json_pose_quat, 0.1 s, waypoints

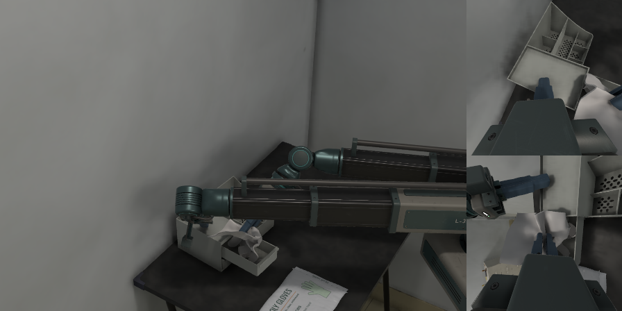R 292 722 140, -25 67 -70, 38 -60 -71, 7. L 370 819 117, 57 -23 -79, -37 -93 0, 0. Camera -949 1006 1244, 81 -16 -56, -20 -98 -1
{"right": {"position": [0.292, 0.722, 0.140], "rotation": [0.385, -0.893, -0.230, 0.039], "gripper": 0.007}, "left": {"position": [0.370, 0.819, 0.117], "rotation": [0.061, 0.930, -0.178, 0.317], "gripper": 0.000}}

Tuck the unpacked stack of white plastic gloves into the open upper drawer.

{"right": {"position": [0.292, 0.722, 0.133], "rotation": [0.391, -0.891, -0.228, 0.041]}, "left": {"position": [0.369, 0.820, 0.110], "rotation": [0.061, 0.928, -0.178, 0.322]}}
